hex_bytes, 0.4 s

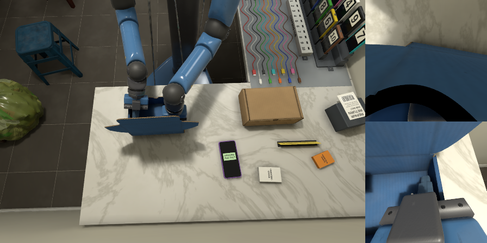R -211 821 259, -14 67 -73, -97 -26 -5, 0. L -40 841 258, -2 98 -18, -100 -3 -5, 0. Base. Camera 857, -1 95 31, 100 1 0

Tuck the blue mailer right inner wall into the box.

7C17F383580A80280DFFF8018008008047F2806F85800800800
